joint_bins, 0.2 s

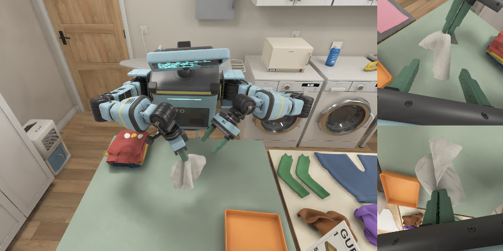R joints 129 15 -84 83 108 -84 135, 514 28 254, 1 31 -95, -91 -40 -14, 2. L joints 123 60 -76 130 92 -58 17, 456 126 275, 41 -61 -68, -83 -55 -1, 70. Torso joints 415. Base. Camera 1082 93 869, -78 -6 -62, -7 100 -1

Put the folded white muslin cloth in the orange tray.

128 128 128 128 128 128 128 5 130 111 123 133 100 119 171 162 128 128 128 128
